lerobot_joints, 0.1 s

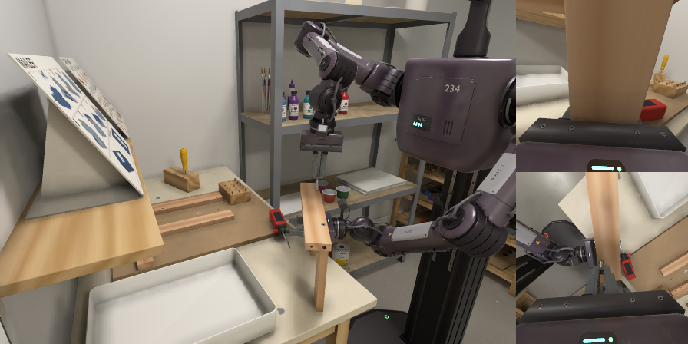R joints 127 32 -117 120 -71 22 114, 404 -122 271, 1 -3 -100, 87 -50 2, 8. L joints 37 1 -118 69 71 -26 -136, 451 -167 85, 87 -49 -1, -49 -87 0, 59. Torso joints 785. Base. Camera 861 525 574, -36 -86 -36, -92 39 -1
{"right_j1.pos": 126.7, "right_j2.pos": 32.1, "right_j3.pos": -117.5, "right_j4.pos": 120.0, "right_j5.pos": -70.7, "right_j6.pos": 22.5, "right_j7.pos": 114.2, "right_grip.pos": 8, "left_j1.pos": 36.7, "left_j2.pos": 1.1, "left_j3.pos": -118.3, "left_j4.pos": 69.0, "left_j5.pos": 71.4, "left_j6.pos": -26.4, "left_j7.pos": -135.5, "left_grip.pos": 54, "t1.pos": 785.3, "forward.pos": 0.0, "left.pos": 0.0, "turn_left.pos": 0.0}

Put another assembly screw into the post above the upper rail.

{"right_j1.pos": 126.1, "right_j2.pos": 31.8, "right_j3.pos": -118.4, "right_j4.pos": 120.0, "right_j5.pos": -69.6, "right_j6.pos": 21.4, "right_j7.pos": 114.3, "right_grip.pos": 0, "left_j1.pos": 36.6, "left_j2.pos": 1.2, "left_j3.pos": -118.4, "left_j4.pos": 68.9, "left_j5.pos": 71.5, "left_j6.pos": -26.3, "left_j7.pos": -135.3, "left_grip.pos": 45, "t1.pos": 785.2, "forward.pos": 0.2, "left.pos": 0.0, "turn_left.pos": 0.0}
